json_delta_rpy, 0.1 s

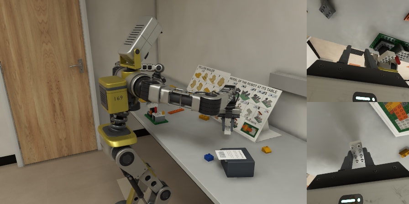R 441 -329 72, 0 0 -100, 76 -65 0, 30. L 303 331 113, -41 0 -91, 1 -100 0, 40. Base. Camera -432 -1262 644, 41 86 -32, 90 -44 -4

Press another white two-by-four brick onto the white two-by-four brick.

{"right": {"position": {"x": 0.0, "y": 0.5, "z": -0.1}, "grip": 0.00}, "base": {"forward": -6.3, "left": -0.6, "turn_left": 2.9}}
